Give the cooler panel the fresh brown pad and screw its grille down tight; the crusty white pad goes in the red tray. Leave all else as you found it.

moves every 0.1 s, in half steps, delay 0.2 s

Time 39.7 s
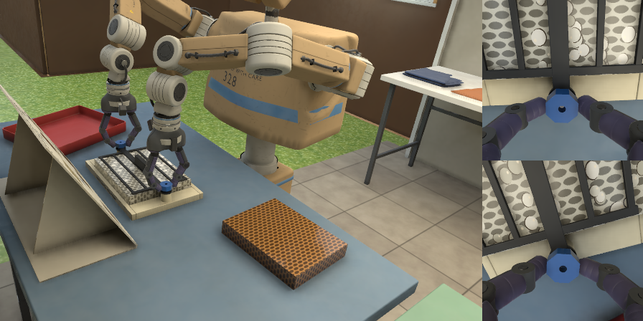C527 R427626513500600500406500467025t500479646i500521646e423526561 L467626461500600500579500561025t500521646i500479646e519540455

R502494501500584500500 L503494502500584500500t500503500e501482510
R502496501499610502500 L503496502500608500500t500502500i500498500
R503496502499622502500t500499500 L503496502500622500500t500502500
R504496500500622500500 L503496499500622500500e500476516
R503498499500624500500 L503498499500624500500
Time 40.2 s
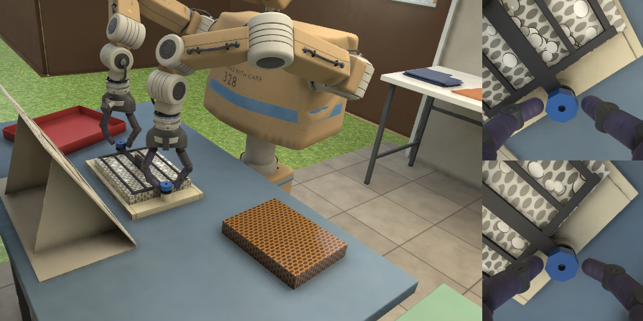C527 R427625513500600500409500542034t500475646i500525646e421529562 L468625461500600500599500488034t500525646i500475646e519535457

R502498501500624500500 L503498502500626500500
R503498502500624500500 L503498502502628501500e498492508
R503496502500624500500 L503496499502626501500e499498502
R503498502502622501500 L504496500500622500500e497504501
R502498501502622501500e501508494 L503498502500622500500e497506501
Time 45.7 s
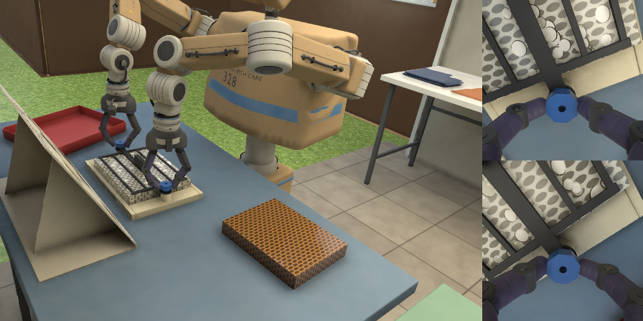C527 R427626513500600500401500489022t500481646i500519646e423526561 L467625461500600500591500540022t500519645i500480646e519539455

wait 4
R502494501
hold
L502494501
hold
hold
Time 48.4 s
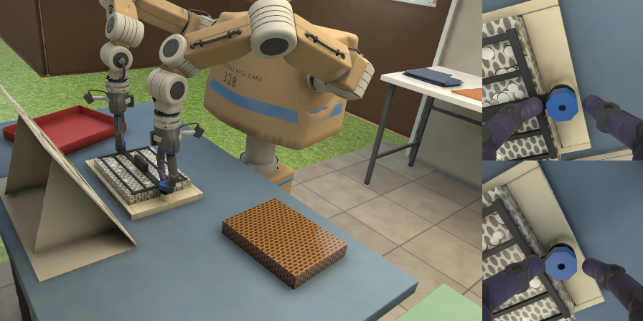C527 R427624513500600500494500600034t500474646i500525647e418533563 L468624461500600500535500406034t500526646i500475646e520530460

R504498500502616501500e504500493 L502498501500616500500e497506501
R503496502502618501500e503500495 L504498500500618500500
R503496502500616500500e502500497 L503498502499616502500e497504501
R503498502500618500500 L502496501499618502500e498506499
R504498500500616500500e503500495 L503498502500616500500e497506501
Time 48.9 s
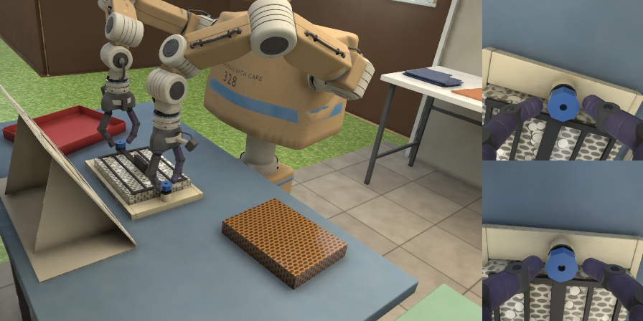C527 R427624513500600500583500556034t500474646i500525647e417535563 L468624460501600500437500422035t500526646i500475646e520530460

R503498499500618500500 L504498500500618500500e495502504
R502496501500616500500e503498495 L503496502500618500500e497504501
R503498502500616500500e502500497 L503498499500618500500e496506500
R503496502500616500500 L502498501500616500500e497506501
R503496502500616500500e502504497 L502498501500616500500e496504502
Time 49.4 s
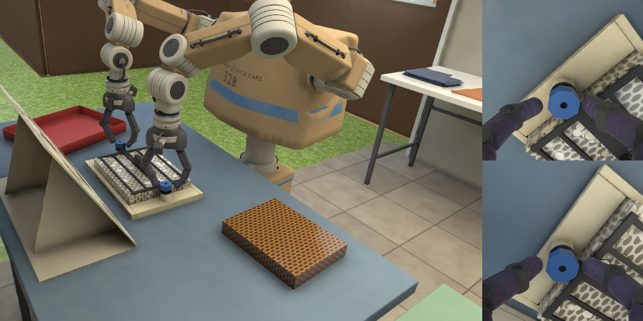C527 R427624513500600500586500448034t500474646i500525647e417535563 L467624461500600500403500525035t500526646i500475646e520530460

R502498501500614500500 L502496501500614500500e498502503
R502496501500614500500e503500495 L502496501500616500500e497502501
R502498501500616500500e502500497 L503498502500616500500e498504499
R502496501500618500500 L503498502500618500500
R503498502500610500500e499508497 L504498500500610500500
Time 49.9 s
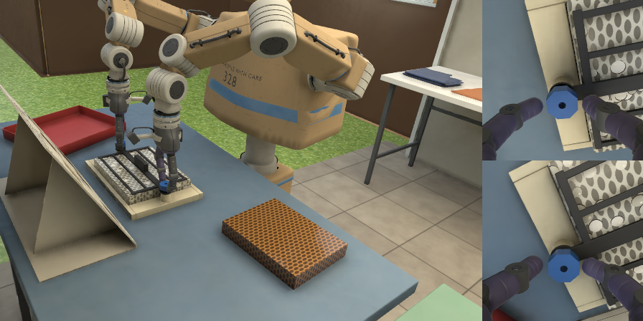C527 R427624513500600500511500401034t500474646i500525647e417535563 L467624461500600500462500592035t500526646i500475646e520530460

R502498501500570500500 L503498499500570500500
L503498502502526501500
hold
R503496502 L503496499
L503496499500500500500
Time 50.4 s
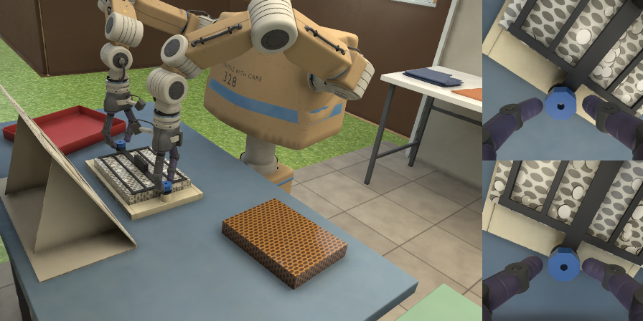C527 R427625513500600500450500413034t500474646i500525647e417536563 L467624461500600500524500597035t500526646i500474646e520528462

hold
R502498501t500505500i500495500 Lt500495500i500505500
R500502500 L503504499
R500506500500502500500i500495500 L503506499t500495500
Rt500501500 L503504499t500499500i500501500
R503500499500496500500t500506498i500490497 L502500501500496500500t500495498i500508498
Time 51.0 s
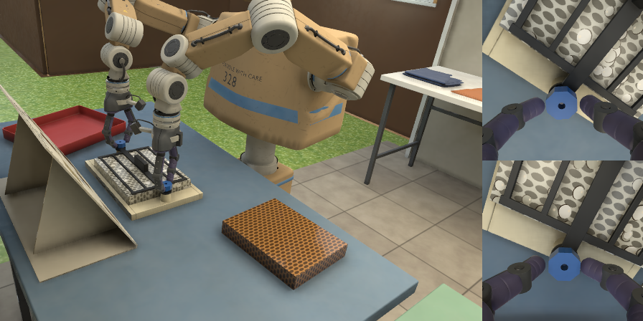C527 R427625513500600500450500413028t500478646i500523647e417536563 L467624461500600500524500597028t500522646i500477647e520528462

R504498500500476500500t500512496i500482493 L503498502500476500500t500489496i500516494
R503498502499452502500t500516494i500477490 L503498502500452500500t500483493i500524490
R503496502499422502500 L503498499499422502500
R502496501500398500500t500516494i500477491e511484493 L503496499500398500500
R502496501502388501500t500515494 L504496500500388500500
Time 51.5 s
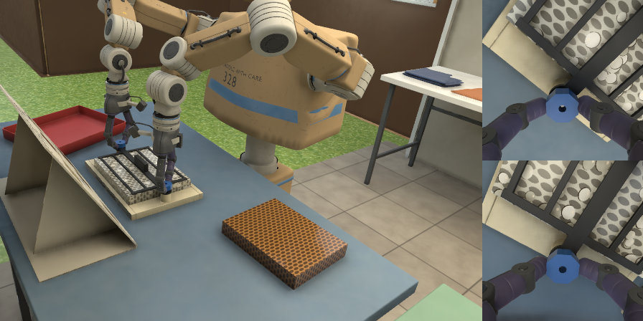C527 R427626513500600500465500406022t500480645i500519646e417536563 L467625461500600500507500600022t500520645i500481646e520530461

R502496501500384500500 L503496502500384500500
R503496502500384500500e513482493 L503496502500384500500
R503496502500384500500 L502496501500384500500
R503496502500386500500 L503496499500384500500
R502496501500382500500 L504496500498382499500e494518499
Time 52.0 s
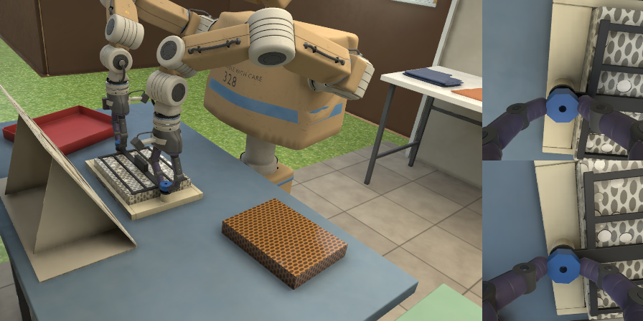C527 R427626513500600500558500419022t500481645i500519646e419531562 L467625461500600500421500562022t500519645i500481646e520535457

R502496501500386500500 L503496502498384499500e494510503
R501496503499386502500e507494495 L503496502500386500500e495506502
R501496503499384502500e499504497 L503496502500384500500e496502502
R503496502500386500500 L504496500500384500500e497498505
R502496501500386500500e500506496 L504496500500384500500e497500505
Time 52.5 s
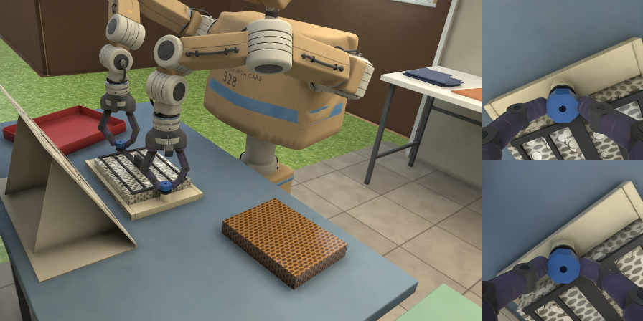C527 R427625513500600500600500508022t500481645i500520646e422528561 L467625461500600500407500464022t500520645i500481646e519539455

R502496501500384500500 L504496500500384500500e496504502
R501496503499384502500e498506496 L504496500500384500500e496504502
R501496503499382502500 L504496500500382500500e496504502
R502496504500386500500e498508499 L504496500500386500500e496502502
R502496504500384500500 L504496500500384500500e498500503
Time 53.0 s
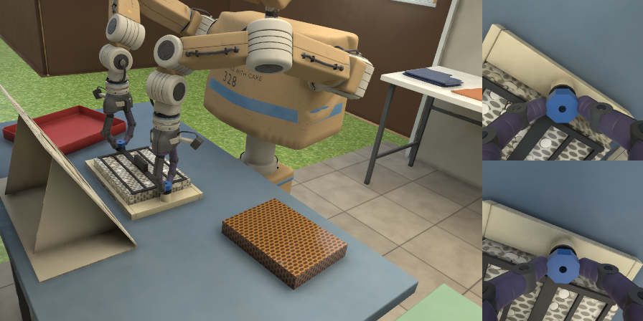C527 R427625513500600500544500590022t500481645i500519646e422528561 L467625461500600500484500401022t500519645i500481646e519538455

R502496501500386500500e499506497 L504496500500384500500e498500503
R502496501499382502500 L503496502500380500500e496504502
R502496501499382502500e498506496 L503496499500382500500e496504502
R502496501500384500500 L502496501500386500500e498500503
R502496501500386500500e499508497 L503496502500384500500e499500502
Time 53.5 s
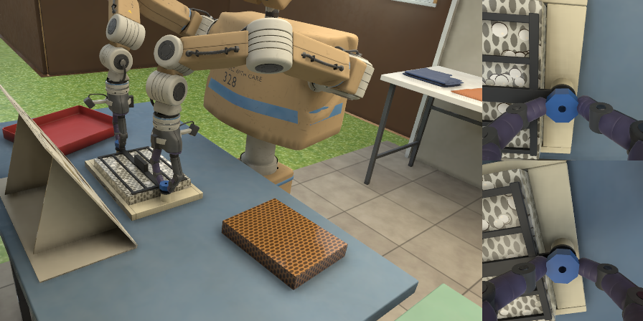C527 R427625513500600500446500584022t500480645i500519646e422528561 L467625461500600500577500436022t500519645i500481646e519538455

R503496502500384500500 L503496502500382500500e499502502
R503496502500384500500 L504496500500384500500
R503496502500390500500 L503496499499392502500e497512498
R502496501500430500500 L502496501499430502500
R502496501500472500500 L503496502500470500500
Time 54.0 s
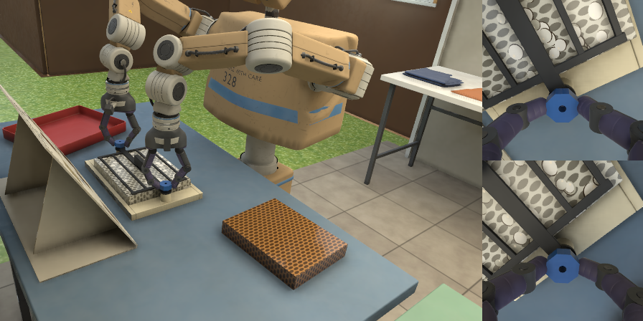C527 R427625513500600500400500497022t500480645i500519646e423527561 L467625461501600500594499533022t500519645i500481646e519539455

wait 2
Rt500512496i500483494 Lt500489496i500517493
R503496502t500504499i500494498 Lt500496499i500506498
Rt500499500i500501500 Lt500501500i500499500
R503494502500504500500t500497500i500503500 L502494501500506500500t500503500i500497500
R502494501500524500500t500495500i500504500 L502494501500526500500t500504500i500496500
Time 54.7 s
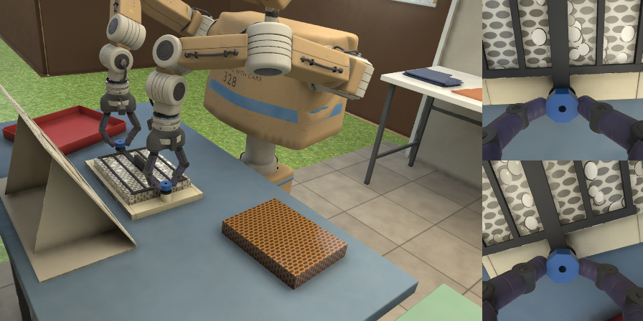C527 R427625513500600500406500467023t500480646i500520646e424525561 L467625461500600500579500561023t500520646i500480646e519540455

R502492501500550500500 L503492502499550502500
R502494501500584500500t500498500i500503500 L503494502500582500500
R503496502500608500500t500499500 L504494500500608500500t500502500e500478512
R503496502500620500500 L502496501500620500500i500499500
R502496501500626500500t500499500i500501500 L504496500500626500500i500499500
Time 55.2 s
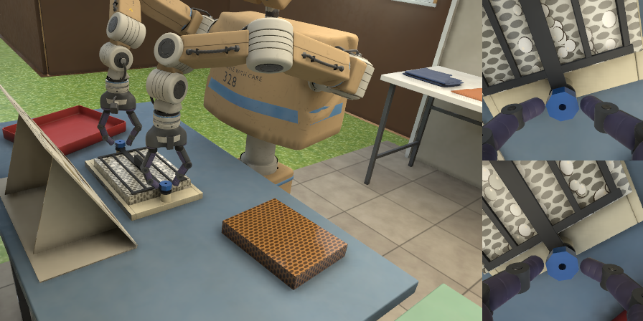C527 R427624513500600500400500500032t500475646i500524647e423526562 L467624461500600500595500531031t500524646i500476646e519538456

R502498501500624500500 L504498500500624500500e499476518
R504498500502624501500 L503498502500622500500t500501500
R504496500502626501500 L503496502500624500500e498488512
R503496502500626500500 L503496499502626501500e496502502
R502498501500624500500 L503498499500624500500e497504501
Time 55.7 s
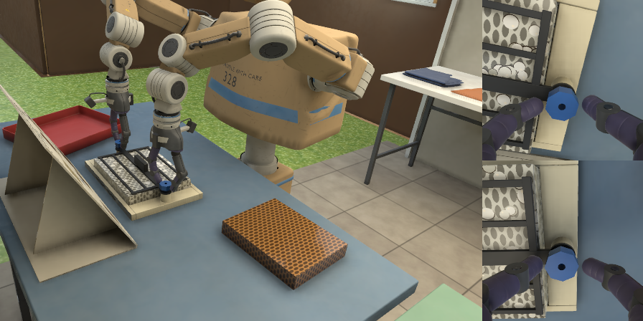C527 R427624513500600500464500593035t500474646i500525647e418533562 L467624461500600499563499423034t500526646i500475646e520530460

R502498501500624500500e500506496 L503498502500624500500e494506503
R503498502502622501500 L503496502500622500500
R503496502502624501500e506498494 L503496502500626500500e496502502
R504498500500624500500 L502498501500626500500e497506501
R502498501499624502500e502498497 L504500500500624500500e497508498
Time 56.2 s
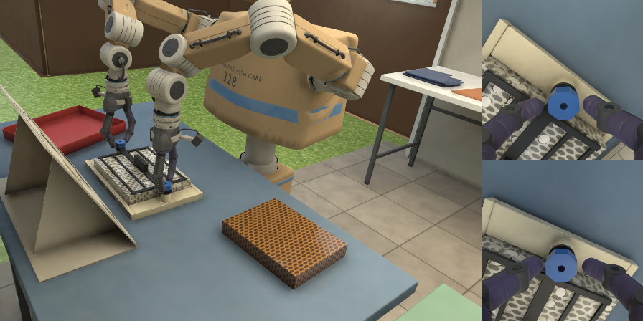C527 R427624513500600500567500574035t500474646i500525647e417535563 L467624461500600500459500409035t500526646i500475646e520530460

R503498502500624500500e502500497 L502498501500624500500e497506501
R503496502500626500500e502502497 L502496501499626502500
R504496500500628500500e502504497 L503498502500626500500e498502503
R502496501500626500500e502502497 L504496500500624500500e498504499
R502498501500626500500e503498495 L503498502500624500500e497508498
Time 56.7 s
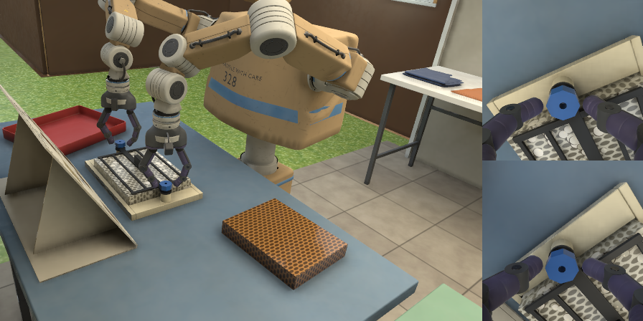C527 R427624513500600500599500485035t500474646i500525647e417535563 L467624461500600500401500485035t500526646i500475646e520530460

R502498501500624500500 L503498499500626500500e498504499
R504498500500622500500e502502497 L502498501500624500500e498506499
R503498502500624500500 L502498501500624500500
R503496502500624500500e502500497 L503498502500624500500e498500503
R502496501500616500500e502498497 L504496500500614500500
